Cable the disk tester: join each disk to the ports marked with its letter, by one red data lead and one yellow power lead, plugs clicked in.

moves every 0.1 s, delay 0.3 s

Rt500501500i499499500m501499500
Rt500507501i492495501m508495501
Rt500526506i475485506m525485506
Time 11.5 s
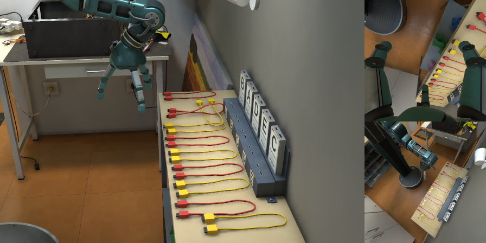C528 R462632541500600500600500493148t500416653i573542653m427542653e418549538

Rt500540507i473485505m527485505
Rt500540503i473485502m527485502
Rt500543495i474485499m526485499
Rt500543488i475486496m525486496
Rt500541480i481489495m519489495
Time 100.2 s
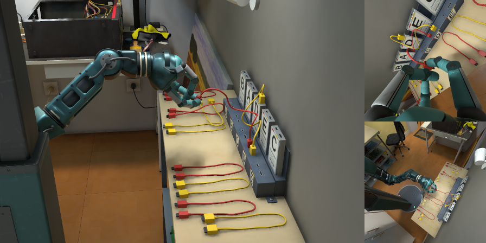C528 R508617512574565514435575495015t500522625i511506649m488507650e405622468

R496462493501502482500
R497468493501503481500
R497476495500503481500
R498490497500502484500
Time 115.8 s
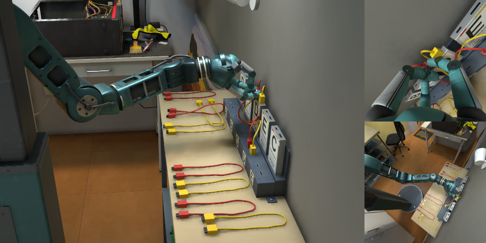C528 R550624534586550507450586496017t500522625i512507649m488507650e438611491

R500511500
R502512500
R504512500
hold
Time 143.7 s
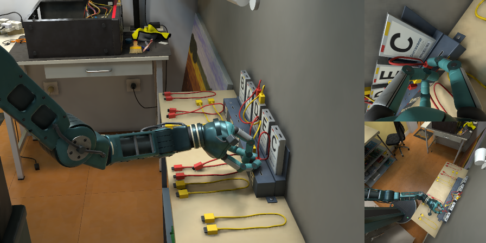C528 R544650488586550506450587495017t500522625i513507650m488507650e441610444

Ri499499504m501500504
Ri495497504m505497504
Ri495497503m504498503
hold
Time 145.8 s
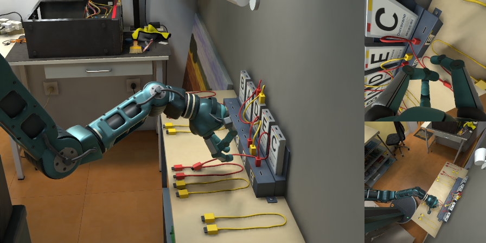C528 R527646492552585508415553492027t500522625i519511652m481511652e435614440

R483507510499498521500
R484509509499498521500
R487513507499499520500
R490515506500499520500
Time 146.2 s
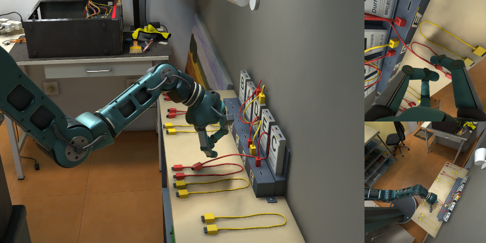C528 R518647496525596509404526489027t500522624i519511652m481511652e440610445

R495515504500499520500
R499514502500498519500
R501510501500499514500
R501506500500499508500
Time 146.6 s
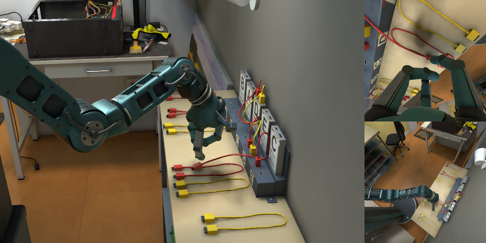C528 R512652500495600508401496487027t500522625i519511652m481511652e448603450

R500503500500500504500
hold
hold
hold
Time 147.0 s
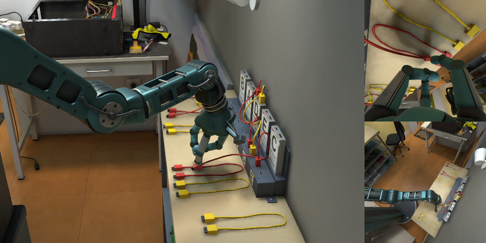C528 R511657500474596508404475485027t500522624i519511652m481511652e457596453

R498506499500499499500
R497511499
R497512499
R499509500
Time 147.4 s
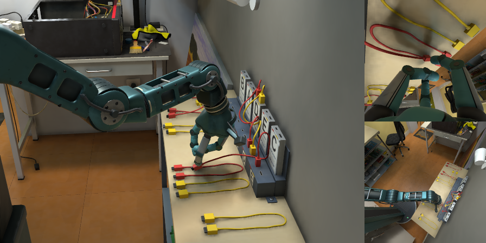C528 R511657500473596508404474486027t500522624i519511652m481511652e458595453

R500507500
R501505500
hold
hold
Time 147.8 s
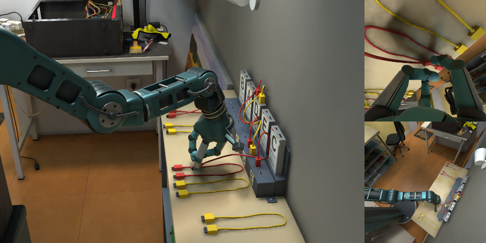C528 R510661500473596508404475485027t500522625i519511652m481511652e457596452

hold
Ri483490494m517490494
Ri479488488m521488488
Ri479488487m521488487
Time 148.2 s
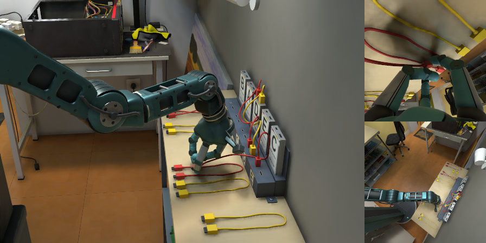C528 R510663500473596508404475485027t500522624i519511652m481511652e457596453

Ri479488485m521488485
Ri479488485m521488485
hold
hold
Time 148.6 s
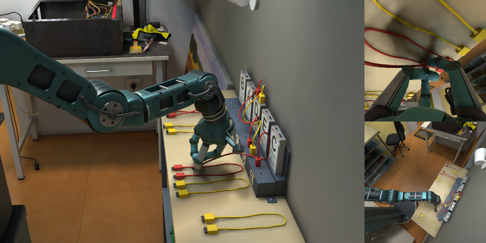C528 R510663500474596508404475485016t500522625i511507650m489507650e457596452

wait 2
R499493500500500498500
R499485500500500496500
R498472498500500491500
R497459496500501485500
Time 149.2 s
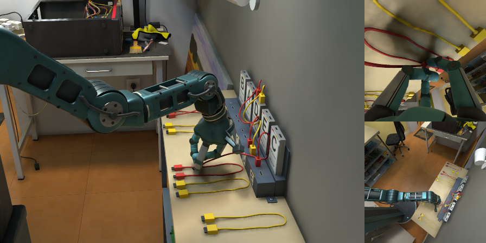C528 R510662500474596508404475485015t500522625i511506650m489506650e457596452

R496450494500502482500
R496446492500502481500
R496445491500502481500
R496445490500502481500
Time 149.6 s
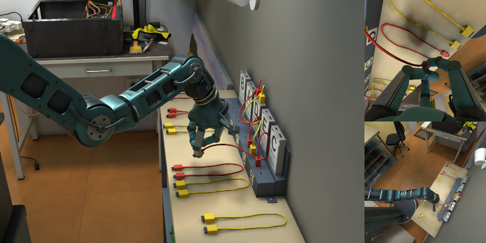C528 R510649499490599508401491486015t500522624i511506650m489506650e450602450

R497445490500502481500
R497446489500502480500
R497446489500501480500
R497447488500501481500
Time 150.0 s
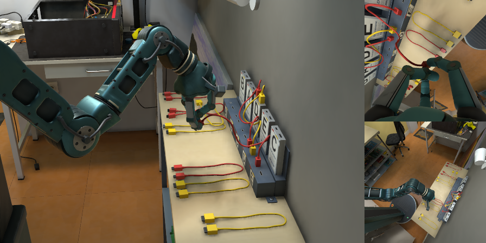C528 R509626495519598509403519489015t500522625i511506650m489506650e442607448

R497450488500502481500
R497453488500502480500
R497462490500502480500
R497471491501502481500
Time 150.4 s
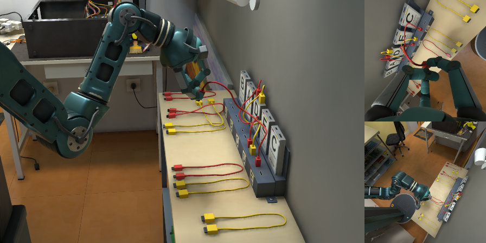C528 R509603490546589508412546491015t500522624i511506650m489506650e438608450

R498486494500502484500
R498498496500501487500
R499503498500500493500
R500501500500500497500
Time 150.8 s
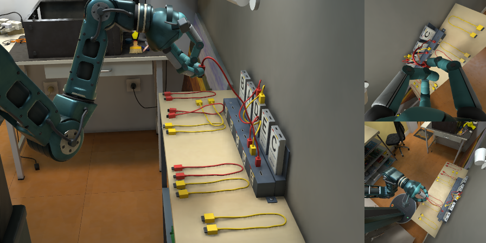C528 R508587486569572507428569494015t500522625i511506650m489506650e433610449

hold
R500501500
R499500500
R499499502501502501500
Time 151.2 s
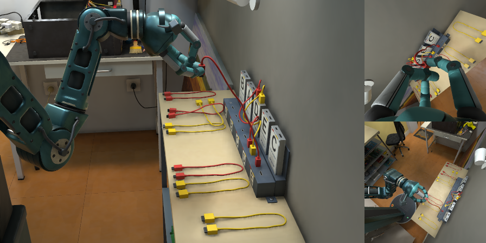C528 R508588485575566506435575494015t500522624i511506650m489506650e429613445

R499500506503505502500
R499513511504507504500
R499528515505508504500
R498539517505508504500
